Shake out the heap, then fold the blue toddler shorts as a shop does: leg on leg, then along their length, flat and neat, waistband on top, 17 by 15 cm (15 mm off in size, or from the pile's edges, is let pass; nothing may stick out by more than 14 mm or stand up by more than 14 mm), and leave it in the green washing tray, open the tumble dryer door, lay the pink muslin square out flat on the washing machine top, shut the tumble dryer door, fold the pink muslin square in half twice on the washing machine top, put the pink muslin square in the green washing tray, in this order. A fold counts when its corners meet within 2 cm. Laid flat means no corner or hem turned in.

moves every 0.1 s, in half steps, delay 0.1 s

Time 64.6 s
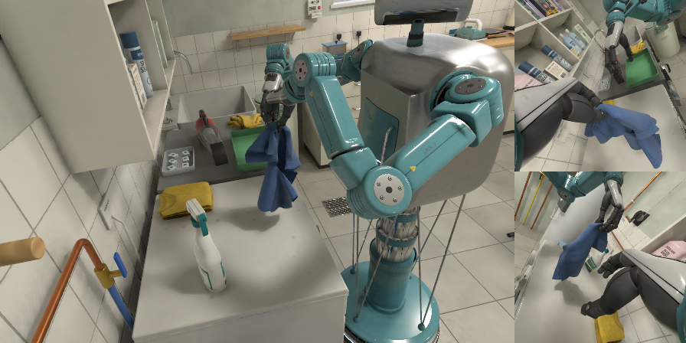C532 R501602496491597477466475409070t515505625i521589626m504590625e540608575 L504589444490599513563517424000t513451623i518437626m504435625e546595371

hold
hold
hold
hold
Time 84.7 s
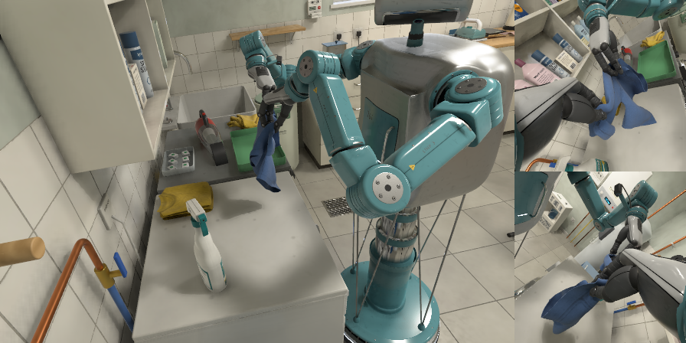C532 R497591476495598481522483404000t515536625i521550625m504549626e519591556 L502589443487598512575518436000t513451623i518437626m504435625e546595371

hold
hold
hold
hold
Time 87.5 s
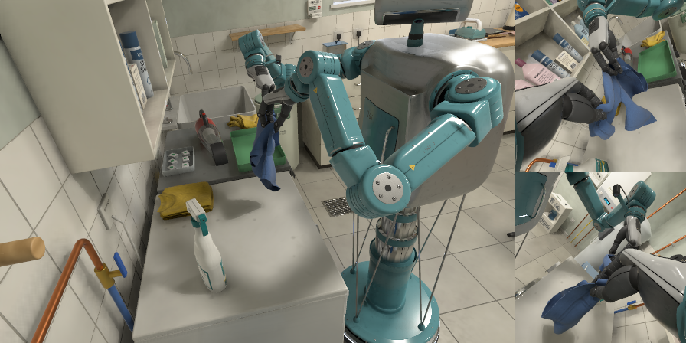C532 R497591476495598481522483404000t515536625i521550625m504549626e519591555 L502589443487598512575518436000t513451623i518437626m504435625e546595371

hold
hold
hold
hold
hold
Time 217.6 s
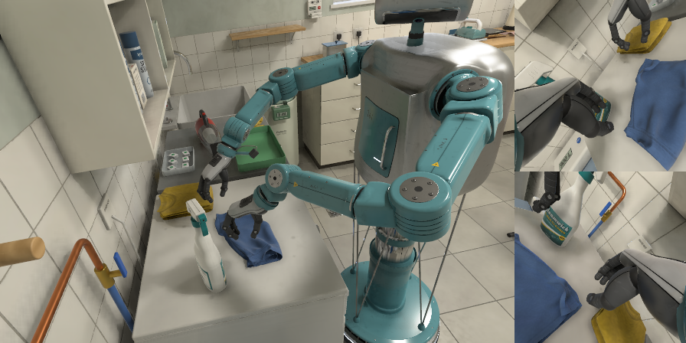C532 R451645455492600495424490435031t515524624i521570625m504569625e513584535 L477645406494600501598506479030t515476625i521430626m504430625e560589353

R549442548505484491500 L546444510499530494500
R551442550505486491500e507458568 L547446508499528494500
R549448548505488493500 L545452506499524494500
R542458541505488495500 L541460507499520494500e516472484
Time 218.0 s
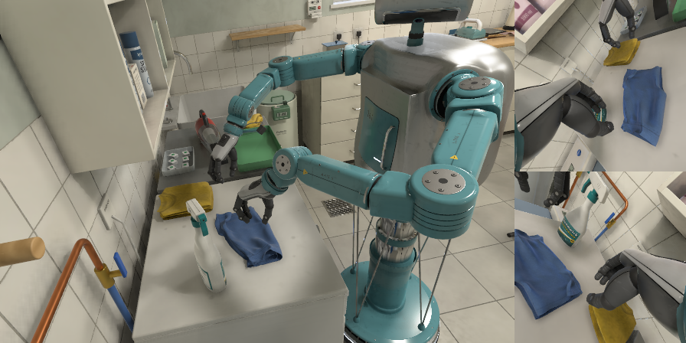C532 R462633465497600498431496428031t515524624i521570625m504569625e514576549 L486633408497600500591503459030t515476625i521430626m504430625e564583348

R530468530503492495500 L531470506499516496500
R521478521503494495500 L521478503500512498500
R512488511 L510490503500506498500
hold
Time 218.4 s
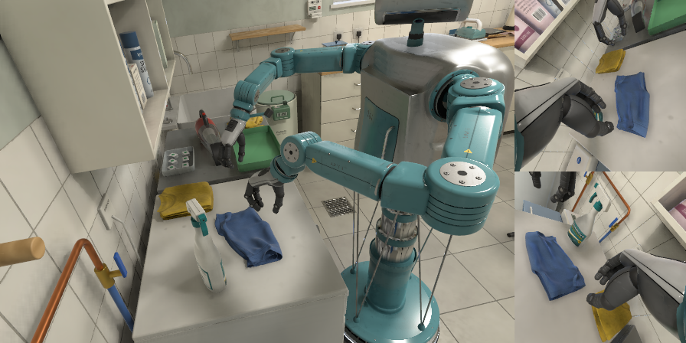C532 R468627471499600500435500424031t515524624i521570625m504569625e516573555 L492627409499600500586501450030t515476625i521430626m504430625e566580347

L500500500
R500500500
hold
R500504498500502500500t500504500i500495500m500496500 L500504500500498500500t500505500i500495500m500495500
R497512494500506500500 L498512500500494500500t500506500i500494500m500494500
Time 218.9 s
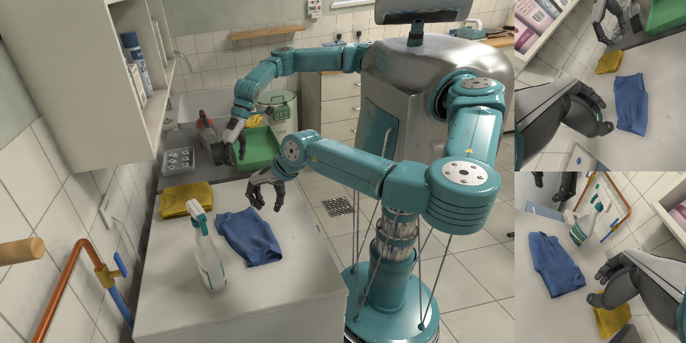C532 R468627471499600501435500424030t515524624i521570625m504569625e516573554 L493627409500600500586500450030t515476625i521430626m504430625e566580347

R492522487500512500500t500504500m500496500 L496524501500488500500
R489530481500518500500m500499500 L496534501500482500500
R487538478498524500500t500509498i500495498m500498499 L496542501500478500500
R487544476498526500500t499500500i500499500m499500500 L494548501500474500500
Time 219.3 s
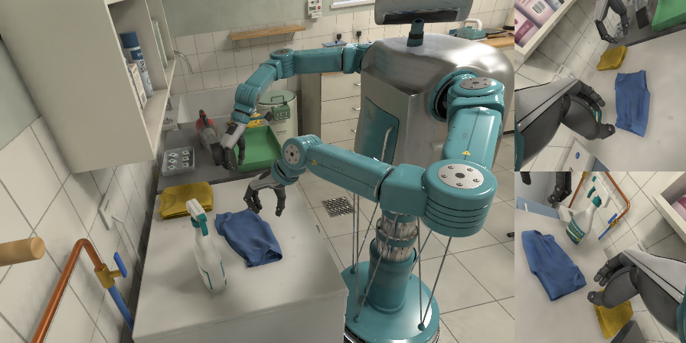C532 R467632468500600501428500431022t515528624i521565625m504565625e515576550 L492633409500600500591500459042t515481625i521425626m504424625e565583348

R486548474500528500500t500505499i500496499m500498500 L494550501500470500500
R485546476500530500500t500497501i500502501m500500501 L494550501500470500500
R487544476500530500500t500502500i501500500e494520456 L494548501500470500500
R489544477500530500500t500497501i500502501e496520456 L496546501500470500500
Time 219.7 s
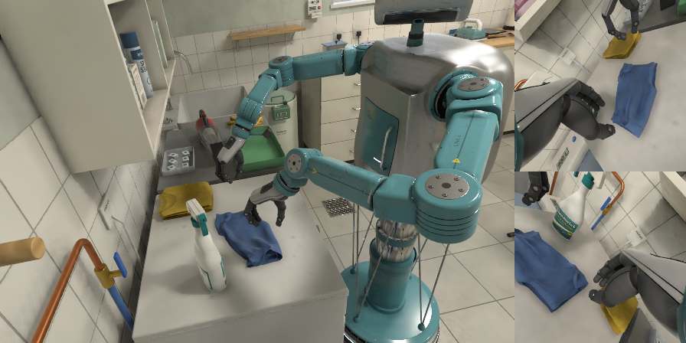C532 R464642463500600500415500447017t515531624i521562625m504564625e513581541 L491643409500600500598500478042t515481625i521425626m504424625e563589350

R489540479500530502500e498522458 L496542501500472500500
R490538483500530502500e501524460 L496540501500472500500
R492536487500528500500t500499500 L496538501500470500500
R492534489500528500500 L498534500500470500500
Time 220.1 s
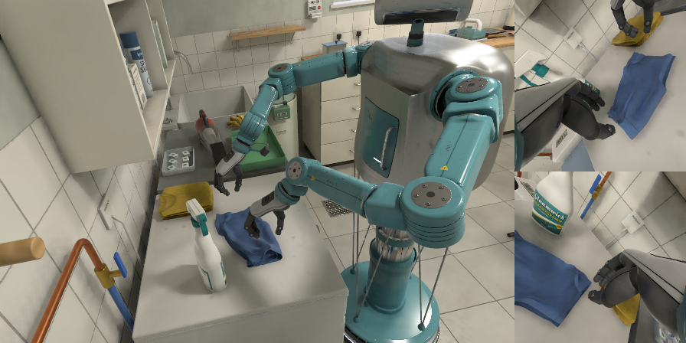C532 R461650459500600500406500467020t515529624i521564625m504564625e513586532 L490652410500600501600500500042t515481625i521425626m504424625e561594354

R495538491500526500500 L498536500500474500500
R495548493500522502500 L498546500498480500500e492522517
R495556495500514502500 L500554500498488500500e494522517
R495558497500510500500 L500554500500492500500e500524512
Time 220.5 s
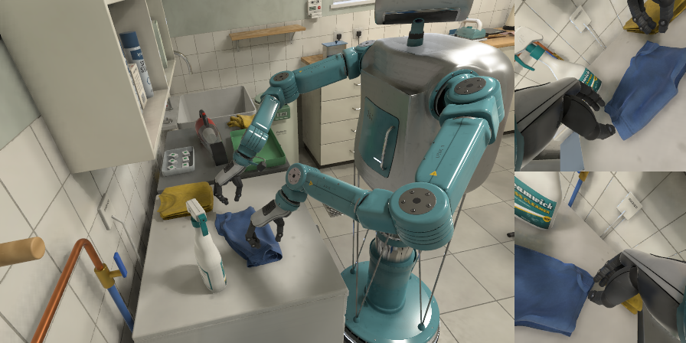C532 R460659457500600500401500484020t515529624i521564625m504564625e515592525 L489660410501600500599499517042t515481625i521425626m504424625e560599358

R497550496500506500500 L500546500e501522510
R500538498500504500500 L500534498500496500500
R500524500 L500518500
R500510500500502502500 L500508502
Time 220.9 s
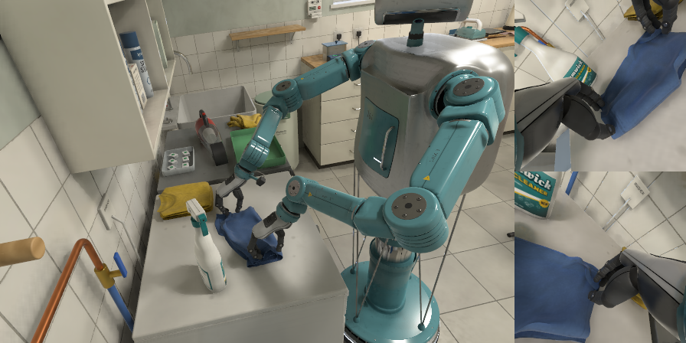C532 R460669457501600500401501488020t515529624i521564625m504564625e516597522 L489669409501600500598499521042t515481625i521425626m504424625e560603360

hold
hold
hold
R500502500
hold
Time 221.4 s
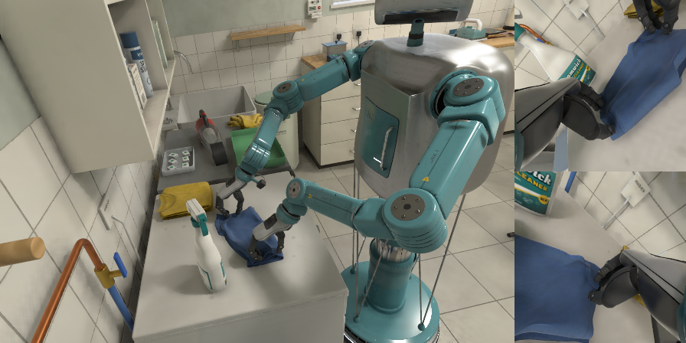C532 R460669457500600500401500489020t515529624i521564625m504564625e516597521 L489670409501600500598499521042t515481625i521425626m504424625e560603360

R500502500 L500502500
R500504500
L500504500
R500504500
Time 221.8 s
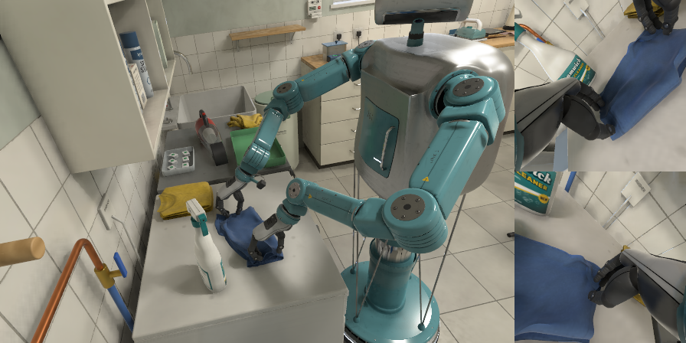C532 R460670457500600500401500489020t515529624i521564625m504564625e517597521 L489670409501600500598499520042t515481625i521425626m504424625e560603360

hold
R500502500
R500502500 L500502500
R500504500
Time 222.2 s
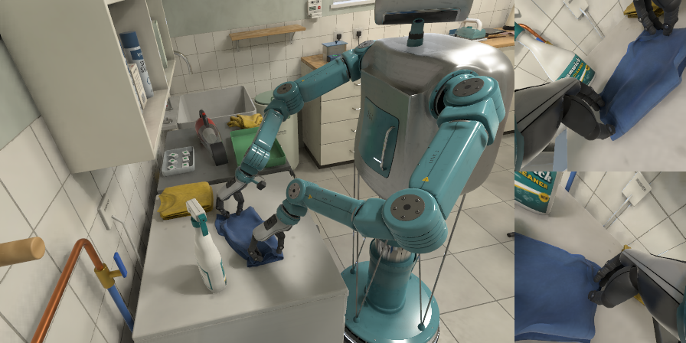C532 R460671457500600500401500488020t515529624i521564625m504564625e517598521 L489670409501600500598499520042t515481625i521425626m504424625e560604360

R500504500
R500504500
L500502500
R500502500
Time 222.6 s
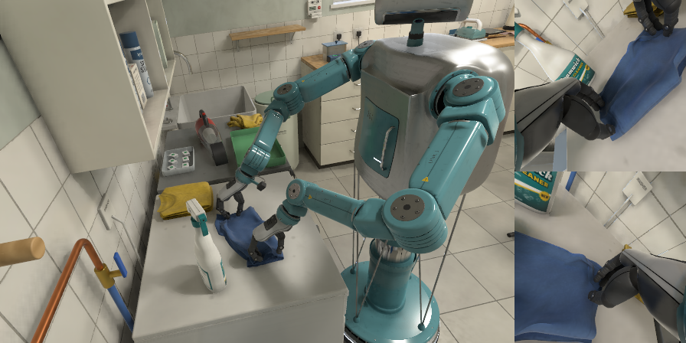C532 R460671457500600500401500489020t515529624i521564625m504564625e517598521 L489670410501600500598499520042t515481625i521425626m504424625e560604360

R500502500
hold
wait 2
R500502500 L500502500
R500504500 L500506500
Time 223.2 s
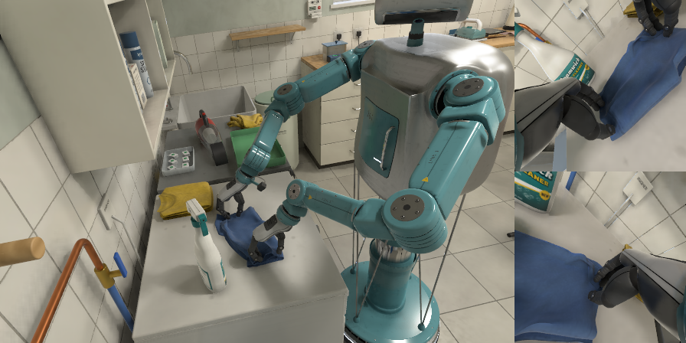C532 R460672457500600500401500489020t515529624i521564625m504564625e517598521 L489671410501600500598499520042t515481625i521425626m504424625e560604360

R500506500 L500508500
R500506500
R500506500i500501500 L500502500
L500502500
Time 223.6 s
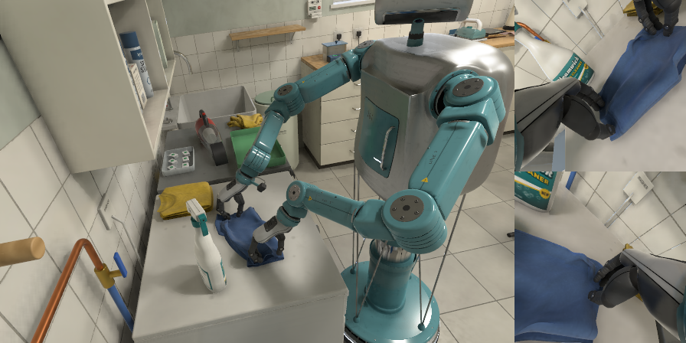C532 R460673457500600500401500489020t515529624i521564625m504564625e517599520 L489672409501600500598499521042t515481625i521425626m504424625e560604360

R500504500
hold
L500502500
R500504500
Ri501502500
L498502500
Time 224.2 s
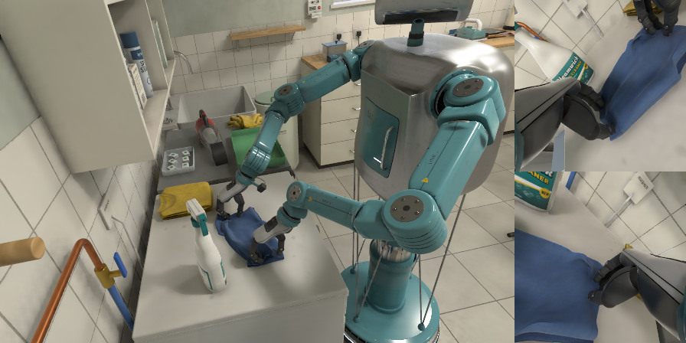C532 R459673457499600500401500489020t515529624i521564625m504564625e517599520 L489672410500600500598499521042t515481625i521425626m504424625e560605360

hold
L500502500
hold
Ri500501501m499501500
hold
Rt500497500i500505501m499505500 Lt500502500i500499500m500499500
R498504500t500491500i499512500m500511500 L496502499t500507500i500492500m500493500
R496504499t500486500i499520500m500519500 L494502499t500513500i501485499m500488500
R494504499t500481500i499526499m501524500 L492502499t500513500i501481499m500487500
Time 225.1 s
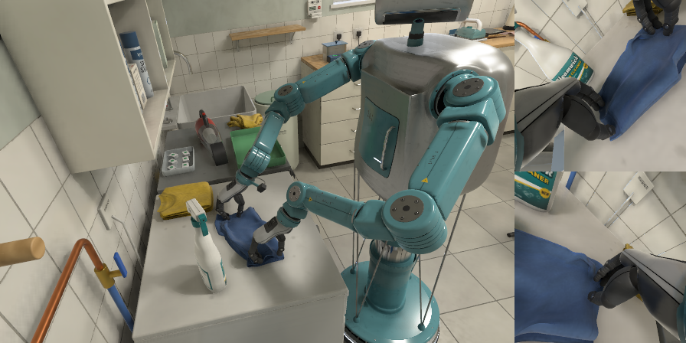C532 R459673457500600500401500489030t515525624i521570625m503570625e517599520 L489672409501600500598499521049t515485625i521421626m504421625e560605361

R492504499t500480500i500525498m501524499 L492502499i500484499m500490500
R494504499t500483499i500518497m501518498 L494502499i500489499m500494500
R494502499t501487499m501511499 L494502499i500495499m500496500
R494502499i500496501m500504500 L494502499i500499500
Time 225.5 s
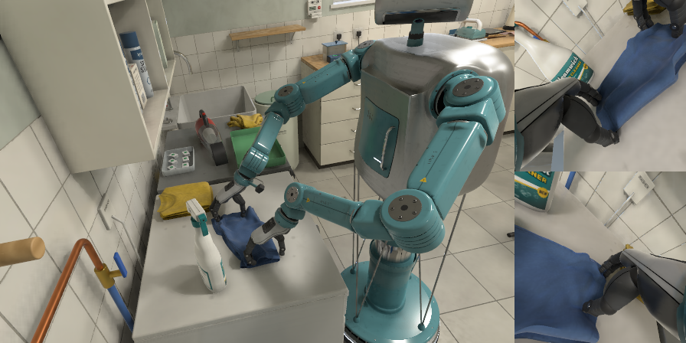C532 R458673456500600500401500488078t515504624i521598623m504596623e518599519 L488673409501600500598499520075t515496625i521403625m504409625e559605361

R492502499t500508500i500489502m500498501 L494502499i500501500
R492504499t501523500i500481503m500490502 L494502499i500503501m499500500
R494504499t501535497i500477501m500486501 L494502499i500504500
R494506499t502533495i500479499m500486500 L492502499i500504501m500501500
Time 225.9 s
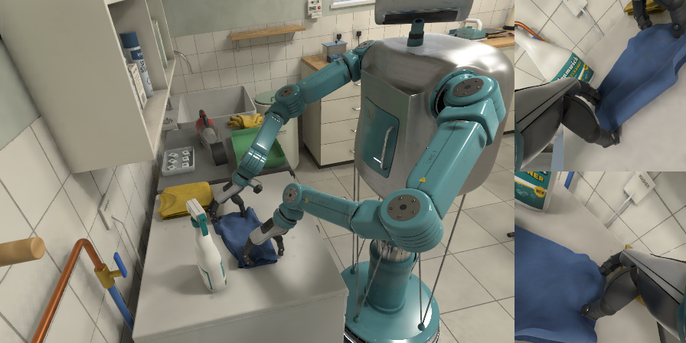C532 R456673456500600500401500488062t516513624i521586626m505593625e518599517 L487673409500600500598500520075t515496625i521404625m504408625e559605362

R494506501t501520496i500484498m500488499 L494502499500500500500i499504500
R494504501500500498500t500507499i500490498m500490500 L496502499i499504501
R494504501t499498501i500495499
R494504501t499495502i500498500 Li500503500
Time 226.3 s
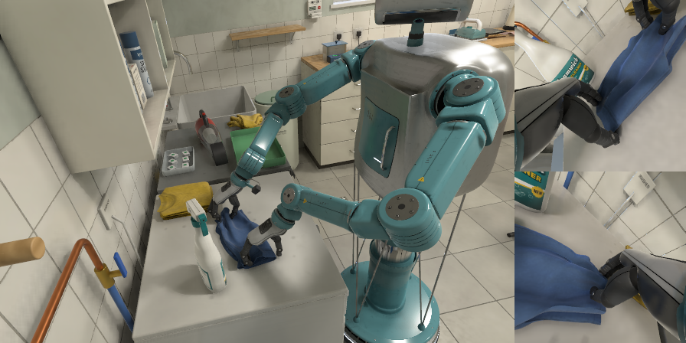C532 R455673456500600500401500488022t517536621i521569624m505577624e518600516 L485673409500600500598500520072t515496625i521408625m504410625e558605362

R494504501t499495502i500500501m499498501 L500504500i500503500
Rt499496502i500501501
Rt499497502
R500504500
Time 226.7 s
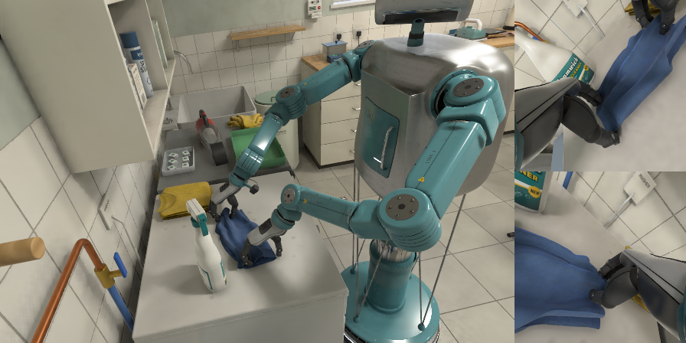C532 R454673456500600500401500488025t516530624i520568625m504574625e518600515 L485673409500600500598500521072t515496625i521410625m504410625e558605362

Rm500499500
hold
Rt499498500
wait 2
R500494500500498500500 L500492500
R502480502500496500500t500497501m500498501 L500480500500502500500
R500462502500496500500t500496501m500497501 L500462500500504500500
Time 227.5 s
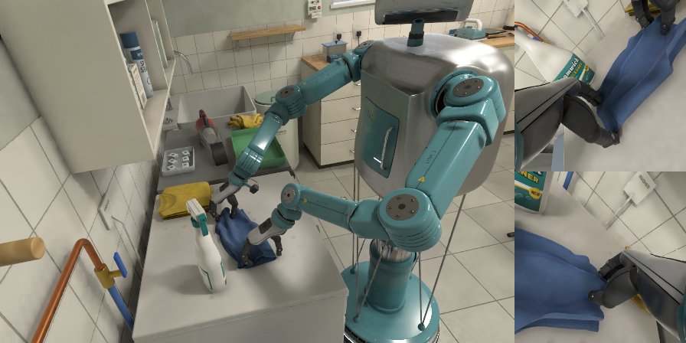C532 R454672456500600500401500487027t515528624i521569625m504573625e518599517 L485671409500600500598500520071t515496625i521411625m504409625e559604361

R500448502500494500500t500496500m500497500 L502450502500506498500i501500500
R502442500500490500500 L502442502500510498500i500499500
R502444502500486500500 L502444500500514500500
R505452503500478500500 L500454500500520500500m500501500
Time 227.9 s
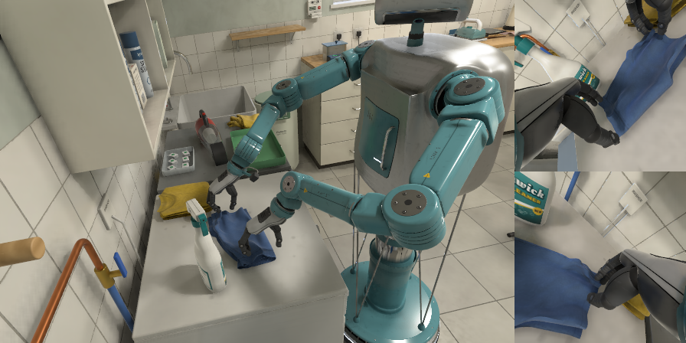C532 R454660456500600500402500480030t515525624i521569625m504570625e515593522 L486660409500600500599500513072t515496625i521410625m504409625e559599358

R507462507500472500500 L504464499500526500500
R510468513500472498500e491474540 L506466501500528500500e507468481
R510466517500472498500 L506466501500528500500
R513462518500470500500 L508464501500530500500
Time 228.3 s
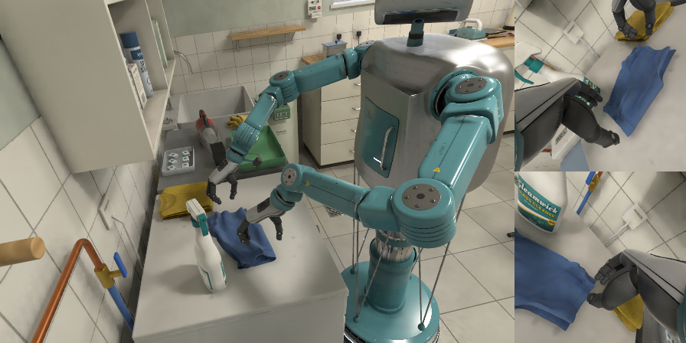C532 R456653459500600500408500461030t515524624i521569625m504570625e513588531 L487652409500600500600500494071t515496625i521410625m504410625e561593354

R517462520500470500500 L510462501502530498500
R519460524500470498500 L512458500502530498500
R520458528500470498500 L512456500500530500500
R520456530500472500500 L512454500500528500500
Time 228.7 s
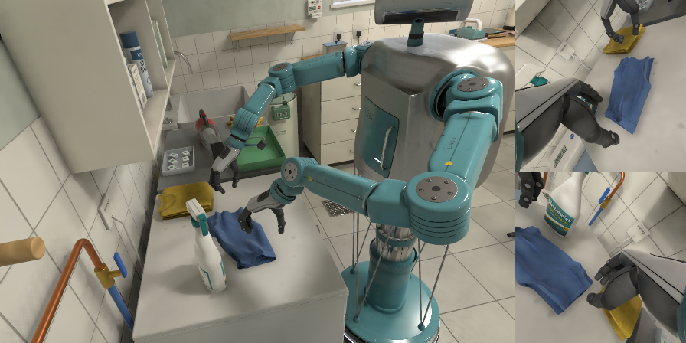C532 R460644463500600500419500442030t515524624i521569625m504570625e514583541 L489644409500600500596500472071t515496625i521410625m504410625e563588350

R522454529500472500500 L512454500500528500500
R522458525500474498500 L514458500500526500500
R519464524500476498500 L512464500500524500500
R515472518500482498500e505478525 L508472501500518498500
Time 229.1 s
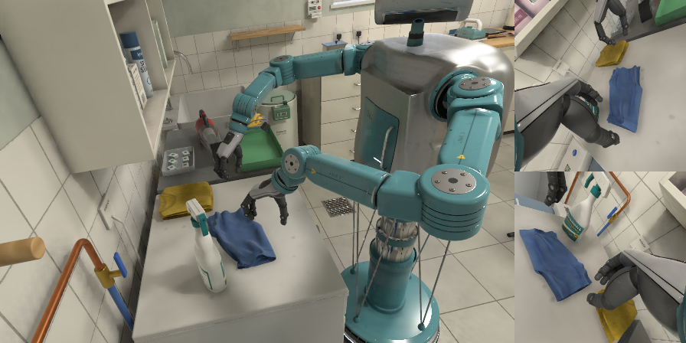C532 R465635469500600500431500428030t515524624i521569625m504570625e515579551 L492635409500600500589500454071t515496625i521410625m504410625e566583348

R510480513500488500500 L504480501500512498500
R505488507500494500500 L502490500
hold
hold
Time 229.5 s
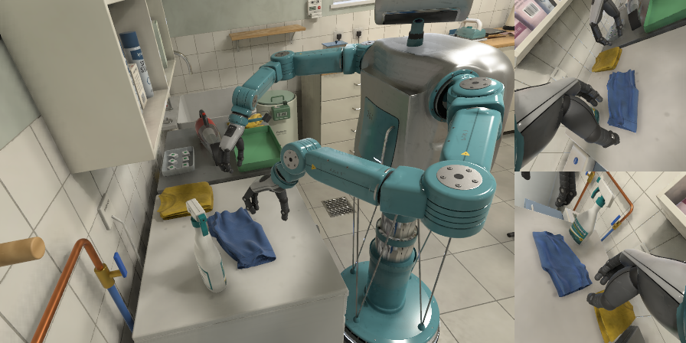C532 R466633471500600500435499424030t515524624i521569625m504570625e516577553 L493632409501600499586499450071t515496625i521410625m504410625e566582347

L500500500
hold
R500500502500498500500t500497500i501503500m500503500 L499504504500502500500t500506500i500493500m500494500
R503500508500496500500 L493510511500508500500t500509500i500490500m500491500
R506502515500492500500 L487518520502514500500i500492500
R511502521500488500500 L482524529502518500500
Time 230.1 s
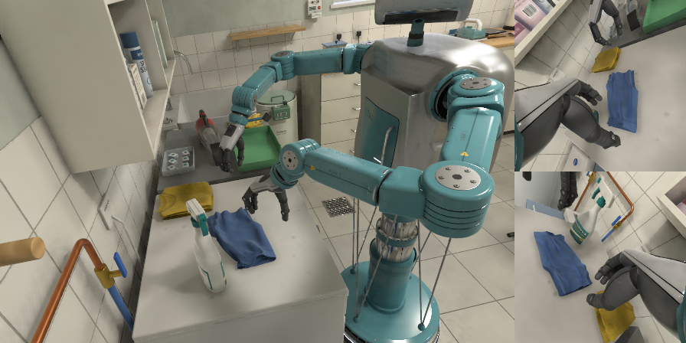C532 R466632472500600500437500422035t515522624i521571625m504572625e516577555 L492634411501600500584499446085t515503625i521402626m504403625e564583349

R514502526500482500500 L477532535500524500500
R514502532502480498500 L473538542500528500500e462514533
R515502534502478498500 L474540544500530502500
R516502532500478500500 L473538542500532502500
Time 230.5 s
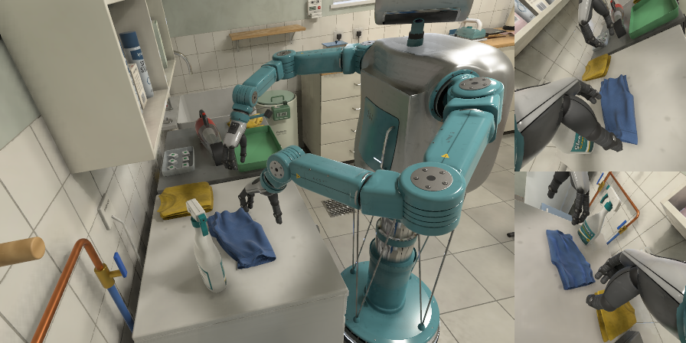C532 R469633478500600500447500415036t515522624i521572625m504573625e519577560 L487641419501600500573499432089t515505625i521401625m504401625e556586355

R516504530500478500500 L475538540500532500500
R514504526500478500500 L475536536500532500500
R513504522500478498500 L478534531500532502500
R513504520500478498500 L482534529500532502500
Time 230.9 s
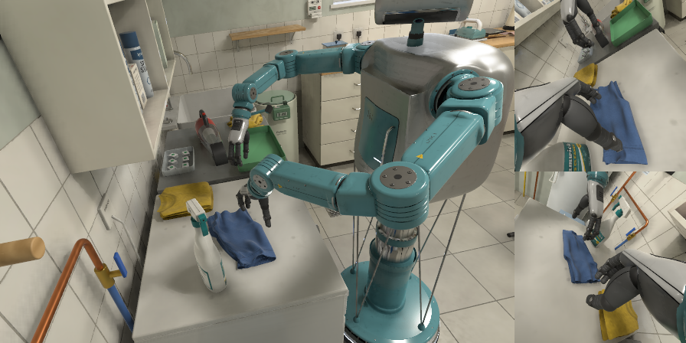C532 R472634484500600500462500408036t515522624i521572625m504573625e521579565 L481648427501600500556500417089t515505625i521401625m504401625e549591365

R512502516500478500500 L485534524500530500500
R510504515500478500500 L487532520500530500500
R512506511502478500500 L490534515500528500500
R513508506502474500500 L492542513500520502500
